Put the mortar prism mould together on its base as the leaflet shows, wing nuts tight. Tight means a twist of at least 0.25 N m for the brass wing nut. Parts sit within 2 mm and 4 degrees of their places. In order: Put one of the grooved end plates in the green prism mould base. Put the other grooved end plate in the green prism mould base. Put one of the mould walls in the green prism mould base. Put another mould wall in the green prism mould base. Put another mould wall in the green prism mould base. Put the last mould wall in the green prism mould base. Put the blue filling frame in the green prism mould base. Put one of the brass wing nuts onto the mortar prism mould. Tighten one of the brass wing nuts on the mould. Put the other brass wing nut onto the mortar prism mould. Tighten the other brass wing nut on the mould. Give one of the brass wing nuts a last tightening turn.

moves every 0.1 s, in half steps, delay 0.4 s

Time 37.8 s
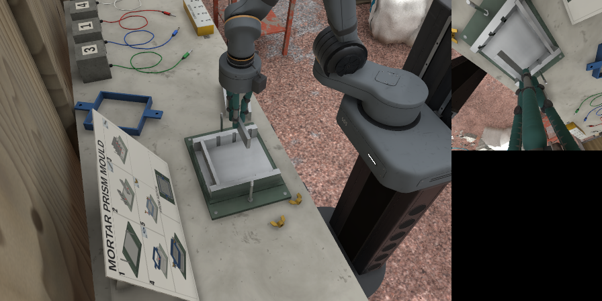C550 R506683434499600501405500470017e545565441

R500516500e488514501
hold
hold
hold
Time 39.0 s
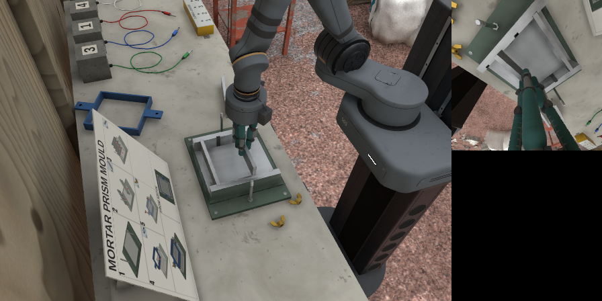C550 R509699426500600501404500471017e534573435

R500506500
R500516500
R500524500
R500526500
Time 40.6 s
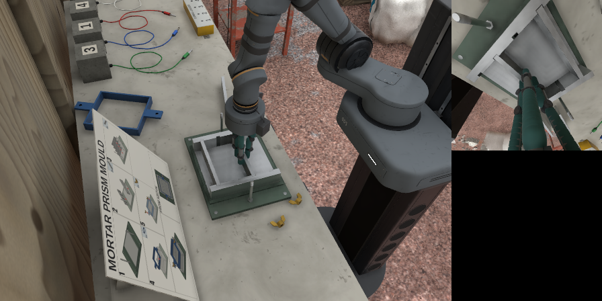C550 R509709426500600501404500471017e527579432

hold
hold
hold
R500500500
hold
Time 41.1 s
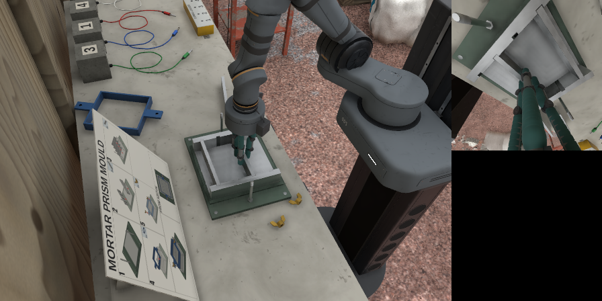C550 R509709426500600501404500471027e527579432

hold
R500486500
R500468500
R501436502
R502410509500502500504
R506412544500506500500
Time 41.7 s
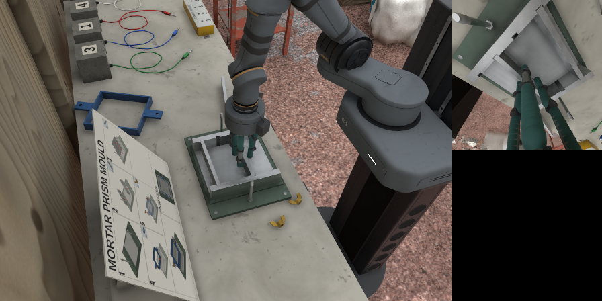C550 R509709426500600501404500471035e527579432

R509432584500510500500
R512462614499514498500
R513486626499516498500
R513500629502516499500
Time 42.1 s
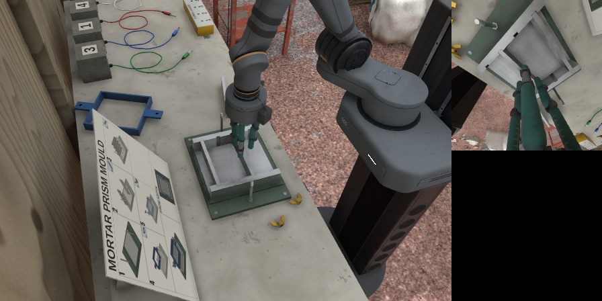C550 R509696426500600500404500471036e537571437

R513502631502516499500
R514500630502516499500
R514500630503516500500
R512508624503514500500
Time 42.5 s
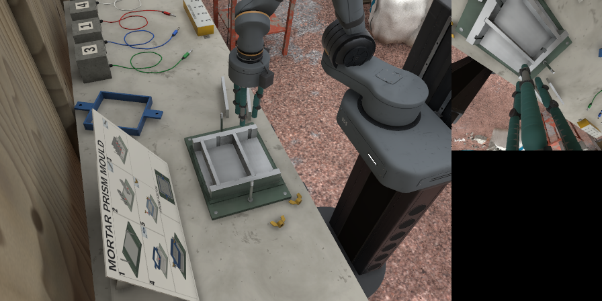C550 R511686448500600499402499480039e549566452

R510520611501512502500
R507544578503510500500
R503564543503506500500
R499560516
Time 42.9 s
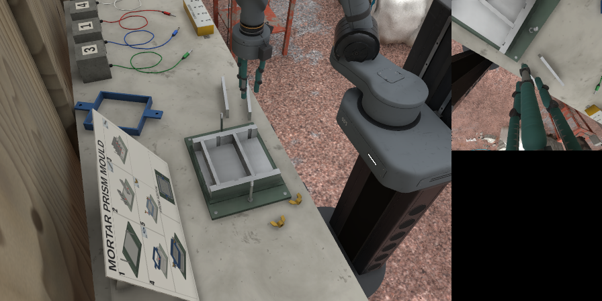C550 R515686476500600499400500492039e552568466

R501542504
R501522502
hold
R499500498
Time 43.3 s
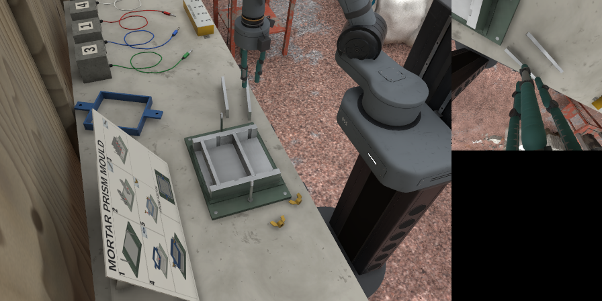C550 R517695493500600499400500498039e548574477

hold
hold
hold
R500514500
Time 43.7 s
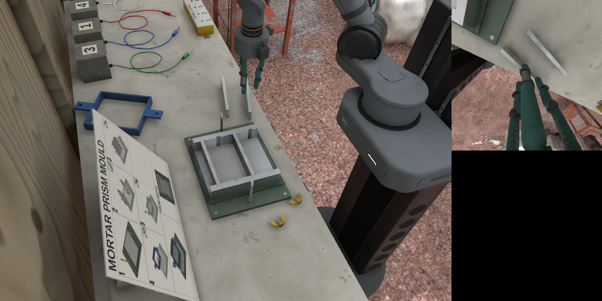C550 R517701494500600500400500499039e545577480

R500528500
R500542500
R500546500
R502542499
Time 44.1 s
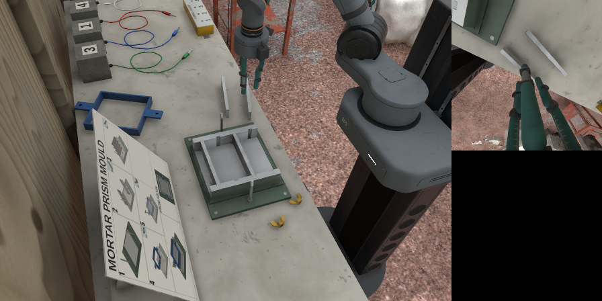C550 R517701494500600500400500499039e545576479

R500532500
R500518500
hold
hold
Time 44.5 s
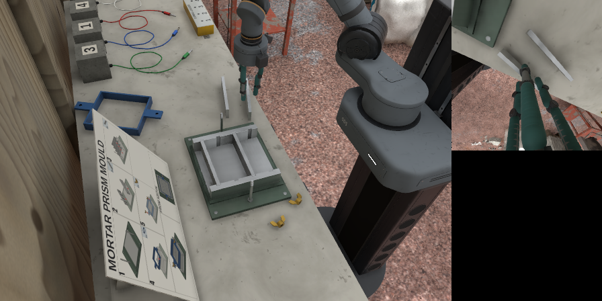C550 R517709494500600500400500499039e539581482

R500498500500500500469
hold
hold
hold
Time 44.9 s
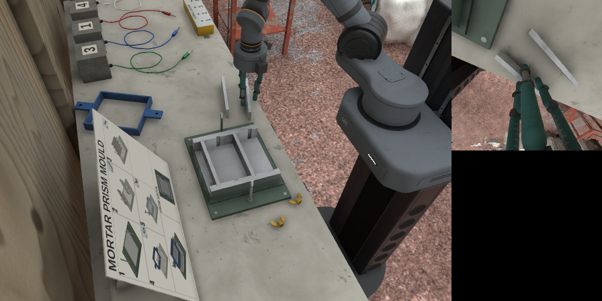C550 R517713494500600500400500499039e537585483

hold
hold
hold
hold
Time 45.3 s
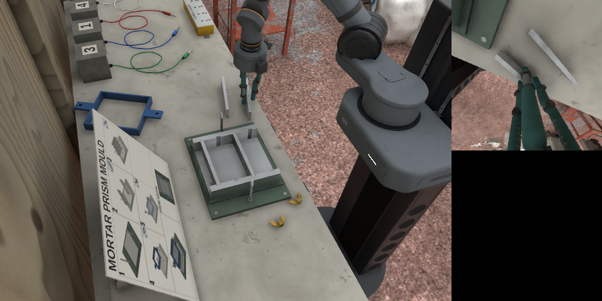C550 R517713494500600500400500499023e537584483

hold
hold
R500486500
R500468500
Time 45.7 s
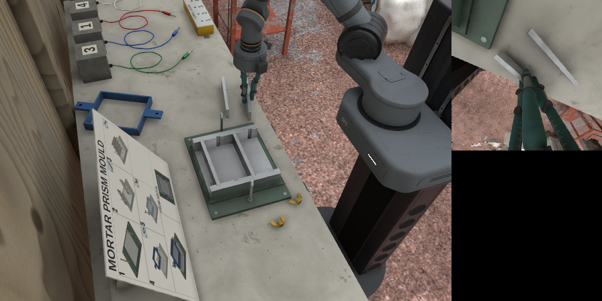C550 R517713494500600500400500499017e537584483

R499438498
R500410497
R501392492
R503390480500496500500
R505416444500492500500
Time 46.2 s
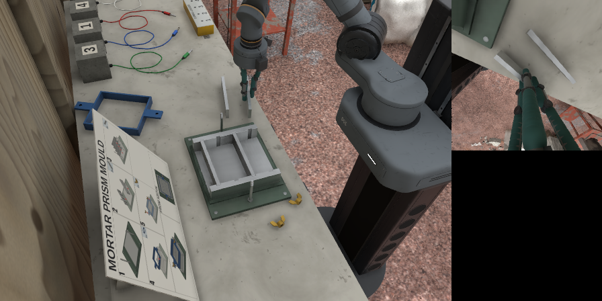C550 R517709494500600500400500499017e538582482

R507450407500488500500e539472442
R508476386500486497500e523482445
R509490380499486498500
R510498379497484500500
